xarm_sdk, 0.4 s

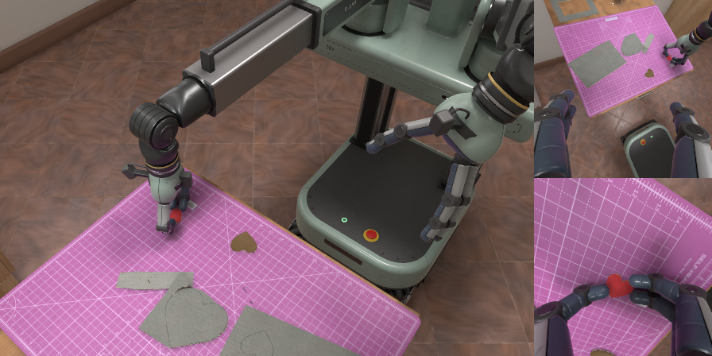R 733 -187 3, 0 0 -100, -87 -49 0, 24, tips 0 -26 129, 12 15 131, -12 15 131. L 629 195 280, 40 -34 -85, -46 -88 13, 126, tips 0 75 145, 12 -74 147, -12 -74 147. Camera 1068 299 777, -51 -40 -76, -61 79 0
right.set_servo_cartesian([733.2, -187.0, 2.5, 179.9, 0.0, -61.0])
right.set_gripper_position(160)
right.move_thumb(0.0, -25.5, 129.5)
right.move_index(11.5, 15.4, 130.8)
right.move_middle(-11.5, 15.3, 130.8)
left.set_servo_cartesian([628.5, 195.3, 280.3, 171.2, -30.4, -23.3])
left.set_gripper_position(850)
left.move_thumb(0.0, 75.2, 145.4)
left.move_index(11.5, -74.1, 146.5)
left.move_middle(-11.5, -74.1, 146.5)

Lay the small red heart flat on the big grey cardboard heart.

right.set_servo_cartesian([732.7, -187.2, 8.9, 179.9, 0.0, -61.0])
right.set_gripper_position(51)
right.move_thumb(0.0, -19.4, 128.3)
right.move_index(11.5, 11.9, 128.9)
right.move_middle(-11.5, 12.7, 129.7)
left.set_servo_cartesian([628.7, 195.3, 280.3, 171.2, -30.4, -23.3])
